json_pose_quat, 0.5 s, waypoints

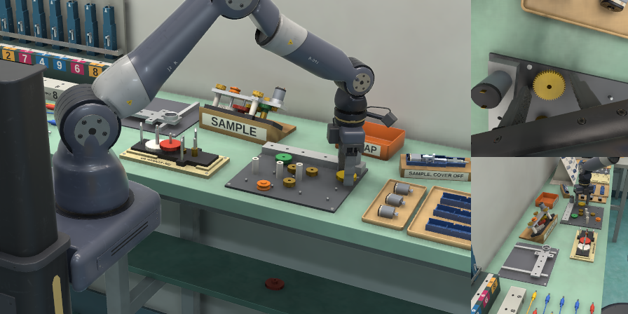R 451 -395 22, 0 0 -100, -87 -50 0, 60. Base. Camera -1055 -851 782, 82 39 -42, 44 -90 1
{"arm": {"position": [0.451, -0.395, 0.022], "rotation": [0.001, 0.865, -0.502, -0.002], "gripper": 0.060}, "base": [0.000, 0.000, 0.000]}

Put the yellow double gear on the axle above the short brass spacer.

{"arm": {"position": [0.452, -0.395, 0.021], "gripper": 0.020}, "base": [0.000, -0.001, 0.001]}
